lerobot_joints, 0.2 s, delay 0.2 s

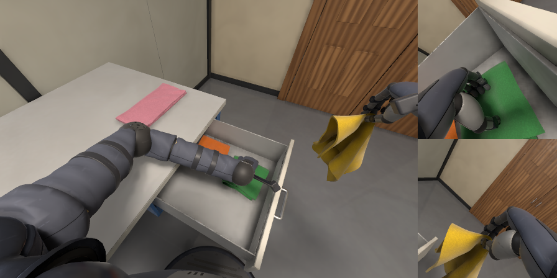R joints 100 80 -83 133 55 -69 60, 500 -300 1003, 34 -1 -94, 94 -2 34, 0, tips 16 45 122, 21 60 126, 4 60 125, -13 53 121, -28 55 109. L joints 66 11 -105 94 23 -67 89, 484 -73 646, 3 -1 -100, -96 28 -4, 53, tips 15 -12 124, 21 -80 125, 4 -80 125, -13 -82 122, -28 -84 109. Torso joints 572. Base. Head 12 50. Camera 125 16 1279, 63 13 -76, 21 -98 0
{"right_j1.pos": 99.9, "right_j2.pos": 80.4, "right_j3.pos": -82.9, "right_j4.pos": 133.4, "right_j5.pos": 55.2, "right_j6.pos": -68.9, "right_j7.pos": 60.2, "right_grip.pos": 0, "right_thumb_x.pos": 16.1, "right_thumb_y.pos": 44.7, "right_thumb_z.pos": 121.9, "right_index_x.pos": 20.9, "right_index_y.pos": 59.8, "right_index_z.pos": 126.2, "right_middle_x.pos": 4.0, "right_middle_y.pos": 59.9, "right_middle_z.pos": 125.0, "right_ring_x.pos": -12.7, "right_ring_y.pos": 52.6, "right_ring_z.pos": 121.1, "right_little_x.pos": -28.0, "right_little_y.pos": 54.7, "right_little_z.pos": 109.2, "left_j1.pos": 66.0, "left_j2.pos": 10.9, "left_j3.pos": -105.4, "left_j4.pos": 94.4, "left_j5.pos": 22.8, "left_j6.pos": -67.2, "left_j7.pos": 88.8, "left_grip.pos": 55, "left_thumb_x.pos": 14.6, "left_thumb_y.pos": -12.3, "left_thumb_z.pos": 124.4, "left_index_x.pos": 20.9, "left_index_y.pos": -80.5, "left_index_z.pos": 125.0, "left_middle_x.pos": 3.8, "left_middle_y.pos": -80.2, "left_middle_z.pos": 125.1, "left_ring_x.pos": -12.9, "left_ring_y.pos": -81.7, "left_ring_z.pos": 121.7, "left_little_x.pos": -27.6, "left_little_y.pos": -83.6, "left_little_z.pos": 109.1, "t1.pos": 572.0, "forward.pos": 0.0, "left.pos": 0.0, "turn_left.pos": 0.0, "pan.pos": 12.0, "tilt.pos": 49.9}

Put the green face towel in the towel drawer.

{"right_j1.pos": 99.9, "right_j2.pos": 80.3, "right_j3.pos": -82.9, "right_j4.pos": 133.2, "right_j5.pos": 55.3, "right_j6.pos": -68.9, "right_j7.pos": 60.1, "right_grip.pos": 0, "right_thumb_x.pos": 18.8, "right_thumb_y.pos": 68.8, "right_thumb_z.pos": 109.1, "right_index_x.pos": 20.1, "right_index_y.pos": 40.5, "right_index_z.pos": 118.6, "right_middle_x.pos": 4.8, "right_middle_y.pos": 51.4, "right_middle_z.pos": 121.3, "right_ring_x.pos": -12.7, "right_ring_y.pos": 52.7, "right_ring_z.pos": 121.1, "right_little_x.pos": -28.0, "right_little_y.pos": 54.7, "right_little_z.pos": 109.2, "left_j1.pos": 66.2, "left_j2.pos": 9.7, "left_j3.pos": -104.6, "left_j4.pos": 90.1, "left_j5.pos": 24.2, "left_j6.pos": -64.7, "left_j7.pos": 86.6, "left_grip.pos": 57, "left_thumb_x.pos": 15.1, "left_thumb_y.pos": -13.1, "left_thumb_z.pos": 124.4, "left_index_x.pos": 20.9, "left_index_y.pos": -81.4, "left_index_z.pos": 126.0, "left_middle_x.pos": 4.8, "left_middle_y.pos": -82.2, "left_middle_z.pos": 125.1, "left_ring_x.pos": -12.9, "left_ring_y.pos": -81.9, "left_ring_z.pos": 121.7, "left_little_x.pos": -27.4, "left_little_y.pos": -83.3, "left_little_z.pos": 109.1, "t1.pos": 571.7, "forward.pos": 0.2, "left.pos": 0.0, "turn_left.pos": 0.0, "pan.pos": 12.0, "tilt.pos": 49.9}
